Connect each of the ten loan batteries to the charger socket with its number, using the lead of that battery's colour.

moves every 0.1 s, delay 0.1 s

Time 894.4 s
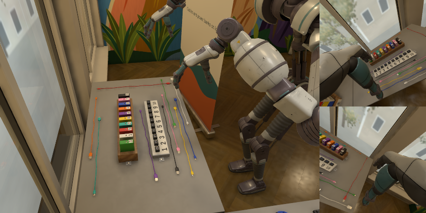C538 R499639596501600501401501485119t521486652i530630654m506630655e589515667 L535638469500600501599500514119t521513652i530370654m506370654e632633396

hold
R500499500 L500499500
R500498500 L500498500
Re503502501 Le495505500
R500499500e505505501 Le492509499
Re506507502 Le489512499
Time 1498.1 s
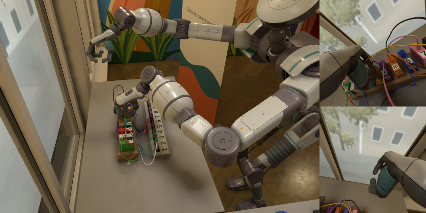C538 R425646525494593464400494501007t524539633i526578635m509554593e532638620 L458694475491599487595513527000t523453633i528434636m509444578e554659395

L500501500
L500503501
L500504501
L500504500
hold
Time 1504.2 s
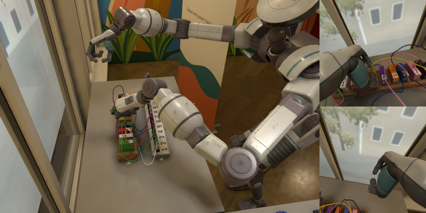C538 R425646524494593464400494501007t524539633i526578635m509554593e532637620 L457690475484593535595504532008t525462633i526421635m509446593e568671383

hold
L500501500
hold
hold
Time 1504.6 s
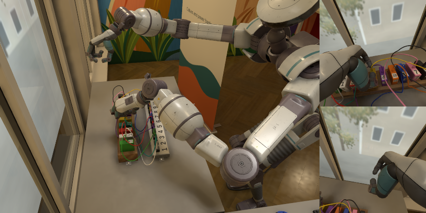C538 R425646525494593464400494501007t524539633i526578635m509554593e532637620 L458690476485592535595504532008t525462633i526421635m509446593e569671383

hold
L499499500t499499500i500502500
L499498501t500500499
L499498501t501492496i502509496m500500497
L499499500t500499500i500501500m499500500
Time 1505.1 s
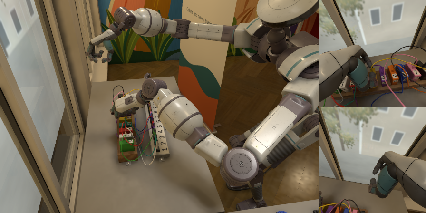C538 R425646525494593464400494501007t524539633i526578635m509554593e532637620 L457690476485592535595504532005t524460632i527424634m509446592e568671383

Lt500496499i500504499m499500500
Lt499502502i499496502m500500502
hold
hold
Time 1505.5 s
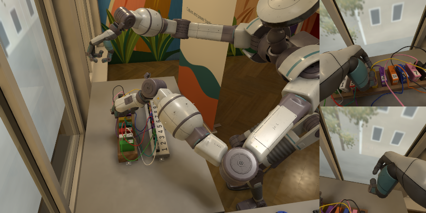C538 R425647525494593464400494501007t524539633i526578635m509554593e532637620 L457690476485592535595504532003t524459633i527425635m509446593e568671383

L500501502t500499501i500501501
L500502503t500495500i500504500
L500502503t500494500
Li501505500
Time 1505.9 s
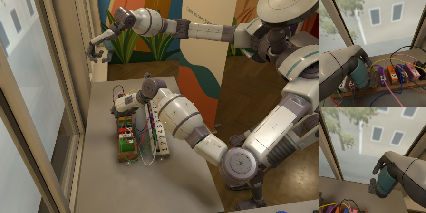C538 R425647525494593464400494501007t524539633i526578635m509554593e532637620 L457690477485592535595504532000t524456633i527427635m509446593e568671384

Lt500497500i500504500
Lt500497500i500504500
Lt500497500i500505500
Lt500496500
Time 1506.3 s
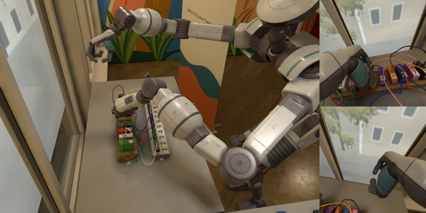C538 R425646525494593464400494501007t524539633i526578635m509554593e532637620 L457690477485592535595504532000t524452634i527431635m509446593e568671384

Lt500501500i501505500
Li501505499
Lt501494497i501505497m500500499
Lt502483491i503513491m500500497
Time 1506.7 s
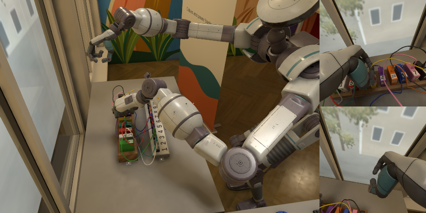C538 R425647525494593464400494501007t524539633i526578635m509554593e532637620 L457690477485592535595504532000t524454634i528435636m509446593e568671384

Lt504475485i505520485m500501496
Lt504474483i505522483m500500496
Lt504475484i505522484m500500496
Li505521485m500500496
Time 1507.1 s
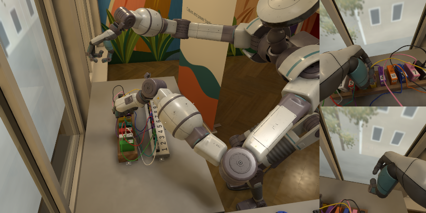C538 R425647525494593464400494501007t524539633i526578635m509554593e532637620 L457690477485592535595504532000t525450632i528435634m509446588e568671384

L499500499m500500496
L499503498m500500496
L500506498m500500496
L500509497m500500496
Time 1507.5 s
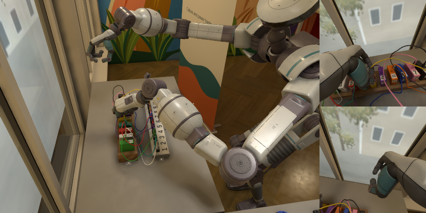C538 R425646525494593464400494501007t524539633i526578635m509554593e532637620 L457690477484592535595504531000t525450632i528435634m509446583e568671384

L499511497
L498513497m500499498
L498514498m500499498
L499514498t504476486m500498498
